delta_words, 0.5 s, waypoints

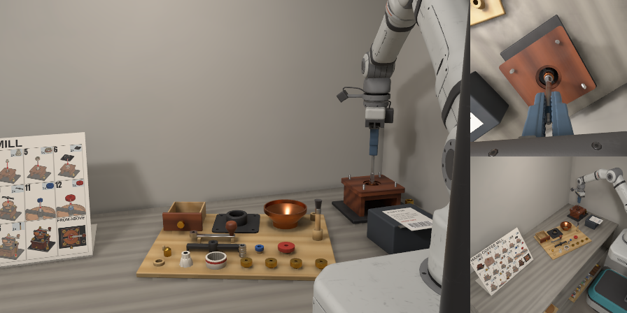R 362 311 1193, 0 100 1, 30 -1 95, 7. Base. Camera 488, -1 26 97, 100 3 0

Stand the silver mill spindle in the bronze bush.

R right 1 down 5 tipaway 0 open 10 B500500500
